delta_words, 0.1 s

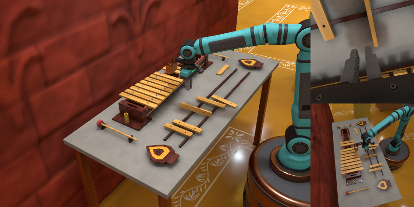R 135 904 1475, 0 100 0, -59 0 -81, 12. Base. Camera 1800, -3 56 83, 100 5 0

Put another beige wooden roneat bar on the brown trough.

R right 10 down 5 near 17 tipnear 2 ccw 2 tipright 1 open 15 B500500500
